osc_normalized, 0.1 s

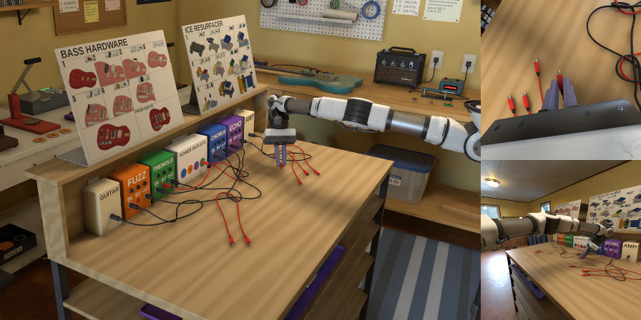R 851 54 905, -35 50 -80, 83 56 -1, 10. Base. Camera 210 1549 1600, 44 -81 -39, -87 -49 3

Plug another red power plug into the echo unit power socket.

[0.055, -0.028, 0.030, -0.002, 0.000, -0.189, 0.99, 0.000, 0.000, 0.000]
